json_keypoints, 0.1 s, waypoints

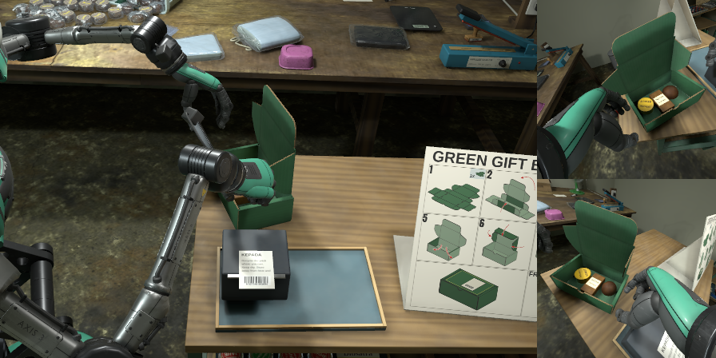R 536 -64 951, -2 40 -92, 99 13 3, 21, tips 15 22 124, 15 72 125, 7 44 74, -10 40 66, -21 39 60. L 528 179 949, -2 -33 -94, -100 7 0, 46, tips 15 -16 124, 21 -77 125, 4 -77 125, -13 -78 121, -28 -80 110. Base. Camera 288 -811 1639, 28 72 -64, 94 -32 6
{"right": {"points": [538.9, -112.2, 1060.6, 515.9, -66.6, 950.1, 556.8, -61.4, 951.4], "thumb": [14.9, 21.5, 124.0], "index": [15.4, 72.1, 125.0], "middle": [6.5, 43.6, 73.8], "ring": [-9.6, 40.2, 65.9], "little": [-21.0, 39.0, 59.8]}, "left": {"points": [530.1, 218.6, 1062.5, 494.6, 181.5, 949.1, 560.6, 176.7, 949.3], "thumb": [14.5, -15.9, 124.2], "index": [21.0, -77.3, 125.4], "middle": [4.0, -76.9, 124.9], "ring": [-12.5, -77.8, 121.5], "little": [-27.9, -79.7, 109.5]}, "base": [0.0, 0.0, 0.000]}

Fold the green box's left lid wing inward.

{"right": {"points": [524.0, -42.7, 1064.2, 505.5, -23.9, 945.3, 546.5, -17.9, 947.1], "thumb": [15.0, 21.1, 124.0], "index": [15.2, 71.5, 125.0], "middle": [6.5, 43.7, 74.0], "ring": [-9.7, 41.1, 65.9], "little": [-20.7, 39.1, 59.8]}, "left": {"points": [571.2, 321.3, 1032.7, 535.8, 232.7, 952.8, 601.9, 230.9, 952.9], "thumb": [14.6, -16.2, 124.2], "index": [21.0, -77.8, 125.3], "middle": [4.0, -77.0, 124.8], "ring": [-12.8, -77.9, 121.5], "little": [-28.5, -79.6, 109.4]}, "base": [0.2, -0.5, 0.001]}
